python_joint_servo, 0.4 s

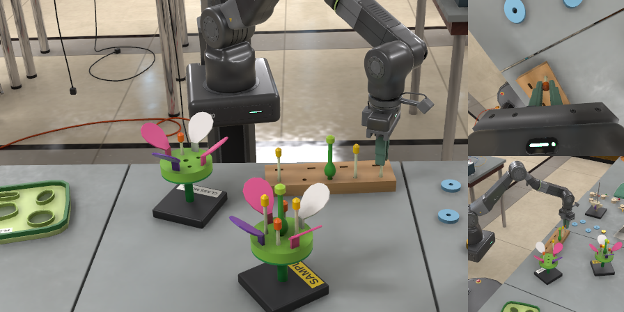R joints -32 56 57 0 67 -28, 637 290 79, 0 -1 -100, 87 -50 0, 13. Torso joints 481. Camera 1963 -106 878, -87 5 -50, 9 99 -6
arm.servo_j([-0.567, 0.984, 0.991, -0.003, 1.170, -0.485])
arm.gripper.move(0.013)
torso.move(0.481)

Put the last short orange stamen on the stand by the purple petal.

arm.servo_j([-0.566, 0.947, 0.981, -0.002, 1.209, -0.486])
arm.gripper.move(0.010)
